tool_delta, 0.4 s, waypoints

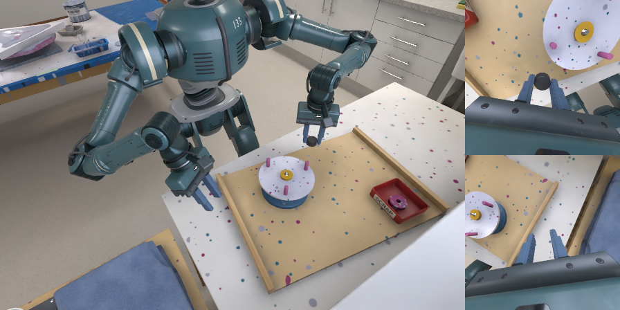R -83 525 365, 38 91 -17, -43 1 -90, 31. L 211 570 609, 0 100 0, -97 0 23, 31. Base. Camera 722, -5 72 70, 100 6 0

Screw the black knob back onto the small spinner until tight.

R501500501 L584552500500502502489 B499500500
